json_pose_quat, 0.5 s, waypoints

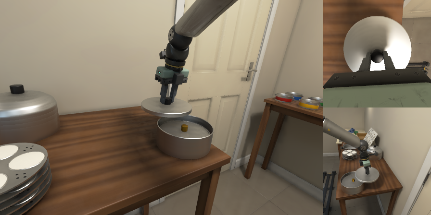R 594 24 129, 18 1 -98, 6 -100 0, 31. Camera 96 353 306, 80 -50 -33, -50 -86 7
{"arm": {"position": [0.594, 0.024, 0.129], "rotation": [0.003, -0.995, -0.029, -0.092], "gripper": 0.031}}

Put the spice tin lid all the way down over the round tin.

{"arm": {"position": [0.490, 0.018, 0.125], "rotation": [0.003, -0.996, -0.029, -0.088], "gripper": 0.021}}
